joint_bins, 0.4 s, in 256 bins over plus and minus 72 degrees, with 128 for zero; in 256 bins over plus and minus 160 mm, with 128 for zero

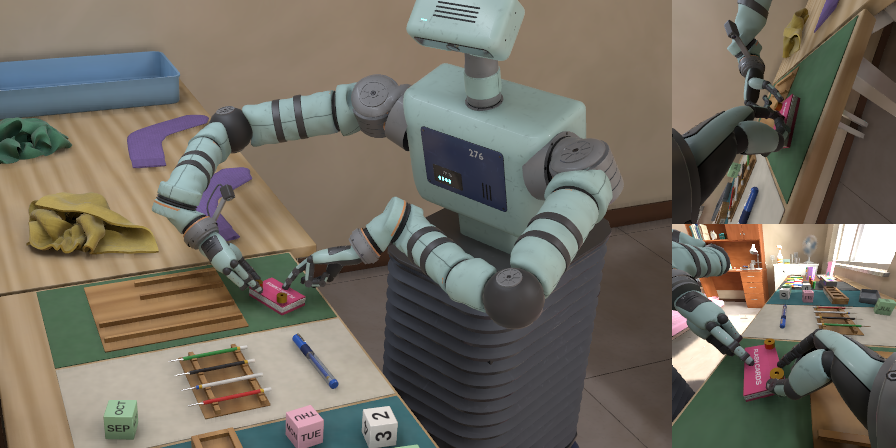R joints 67 66 -54 89 153 -73 2, 512 -157 30, -57 43 -71, 60 80 0, 12, tips 13 22 104, 12 57 108, 5 36 62. L joints 82 32 -76 125 44 -92 87, 450 -72 12, 36 -4 -93, -62 74 -27, 0, tips 28 -65 79, 25 -93 102, 5 -34 53. Torso joints 127. Base. Camera 1491 948 868, -66 -61 -44, -70 72 4

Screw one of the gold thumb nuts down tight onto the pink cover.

128 128 128 128 128 129 128 0 131 152 118 133 105 113 128 128 126 128 128 128 128 128 128 128 0 128 128 128 128 128 128 128 128 128 128 128 128 128
